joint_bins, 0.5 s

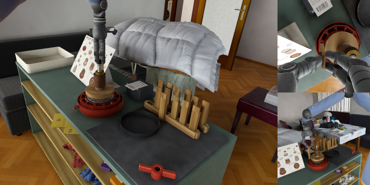R joints 126 -13 -124 82 -54 42 -50, 729 280 237, -2 -3 -100, -55 -83 4, 2, tips 0 -14 176, 15 11 177, -15 11 177. Torso joints 603. Base. Camera 229 -636 600, 57 68 -47, 78 -62 6

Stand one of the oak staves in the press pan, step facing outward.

127 128 128 129 129 127 127 0 128 128 128 128 128 128 128 128 128 128 128 128 128
